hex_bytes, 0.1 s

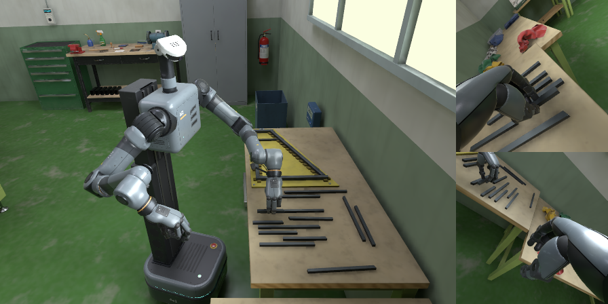R -199 732 713, 5 100 0, 99 -5 -14, 41, tips 17 18 124, 26 76 125, 6 76 125, -13 41 66. L 150 859 974, 0 100 -6, 3 6 100, 6, tips 16 -36 123, 25 -58 124, 6 -58 124, -13 -42 57. Base. Camera 909, -2 51 86, 100 4 0

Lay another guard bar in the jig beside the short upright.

8008008008008008009148008008008008008008008008008008008008008227C3800800800FFF800800800800800800800800800800800800800800800
